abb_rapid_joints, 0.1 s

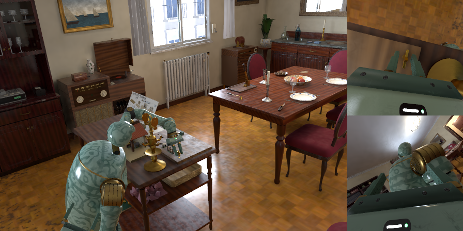R joints 11 5 132 124 -35 129 -9, 47 -318 951, 48 72 51, 84 -20 -51, 110. L joints -17 123 35 104 -71 64 -55, 596 293 813, 18 -37 -91, -89 -45 0, 32. Torso joints 78. Base. Camera 294 -1429 1814, 15 91 -38, 98 -19 -7
T_ROB_R: MoveAbsJ [11.4,5.3,132.2,124.3,-35.4,128.7,-8.6], vmax, fine, tool0;
T_ROB_R: g_MoveTo 110.0;
T_ROB_L: MoveAbsJ [-17.1,122.9,35.2,104.3,-70.6,63.5,-55.3], vmax, fine, tool0;
T_ROB_L: g_MoveTo 31.6;
Set_torso [77.9];
Set_base [0.0,0.0,0.0];

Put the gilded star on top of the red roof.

T_ROB_L: MoveAbsJ [-17.0,122.8,35.1,104.4,-70.6,63.7,-55.4], vmax, fine, tool0;
T_ROB_L: g_MoveTo 0.0;
